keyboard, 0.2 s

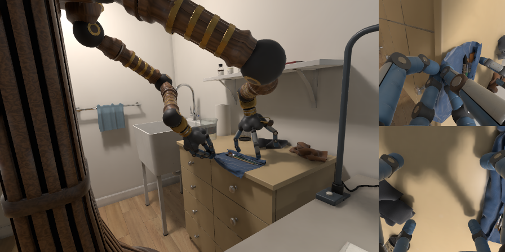R 322 303 934, 21 97 12, -95 17 28, 160, tips 0 -90 179, 90 0 179, 0 90 179, -89 0 179. L 82 318 909, 58 74 33, 11 -47 87, 0, tips 0 8 183, 19 0 172, 4 -8 183, -11 0 184. Base. Camera 494, -1 18 98, 100 7 0

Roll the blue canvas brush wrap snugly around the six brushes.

R> a4 s2
